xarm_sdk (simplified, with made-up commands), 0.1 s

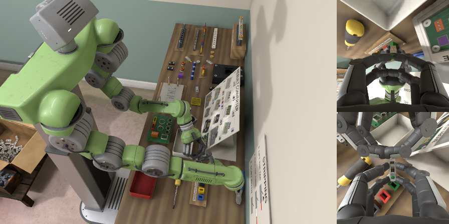R 525 -14 888, -47 53 -71, 74 67 1, 10, tips 19 -13 145, 18 13 146, -18 13 145, -18 -14 146. L 510 2 922, 47 -53 -70, 75 66 0, 1, tips 18 8 131, 18 -9 129, -18 -14 127, -18 -3 127. Base. Camera 472 -605 1990, -11 62 -78, 98 18 0
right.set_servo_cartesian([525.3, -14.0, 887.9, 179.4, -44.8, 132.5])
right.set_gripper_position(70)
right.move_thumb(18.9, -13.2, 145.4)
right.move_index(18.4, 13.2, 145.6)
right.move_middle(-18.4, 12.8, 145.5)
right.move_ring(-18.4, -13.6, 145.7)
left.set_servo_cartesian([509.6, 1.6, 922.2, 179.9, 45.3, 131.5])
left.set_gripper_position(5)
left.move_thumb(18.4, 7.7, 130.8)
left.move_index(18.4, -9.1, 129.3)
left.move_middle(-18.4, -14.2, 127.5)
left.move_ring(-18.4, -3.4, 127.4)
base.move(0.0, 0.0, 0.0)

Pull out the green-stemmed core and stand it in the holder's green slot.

right.set_servo_cartesian([526.3, -16.3, 884.5, 179.8, -44.6, 132.2])
right.set_gripper_position(0)
right.move_thumb(18.4, 9.9, 133.1)
right.move_index(18.4, -19.8, 125.8)
right.move_middle(-18.4, -19.8, 125.8)
right.move_ring(-18.4, 20.4, 125.7)
left.set_servo_cartesian([506.3, 6.8, 928.8, 180.0, 45.1, 131.6])
left.set_gripper_position(0)
left.move_thumb(18.4, -6.6, 119.5)
left.move_index(18.4, 9.7, 115.3)
left.move_middle(-18.4, 1.6, 118.6)
left.move_ring(-18.4, -18.8, 115.0)
base.move(0.2, -0.2, 0.0)
